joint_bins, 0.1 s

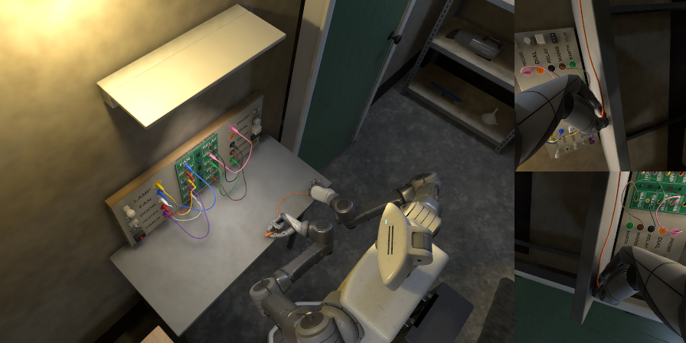R joints 6 61 -61 118 -38 -71 37, 487 -387 12, 45 -73 -51, 85 52 0, 0, tips 17 40 134, 18 62 136, 7 47 75, -11 44 67. L joints 36 -2 -88 85 -27 -114 37, 480 -60 11, 38 77 -51, -90 44 0, 0, tips 17 -38 134, 18 -61 133, 7 -49 68, -11 -46 60. Torso joints 809. Base. Camera 113 529 1492, 35 -43 -83, -72 -69 6

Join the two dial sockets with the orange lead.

128 130 129 132 130 126 126 0 128 128 128 128 128 128 128 128 127 128 128 127 129 128 129 131 127 126 125 1 128 129 129 128 127 129 128 128 128 128 128 128 128 128 128 128
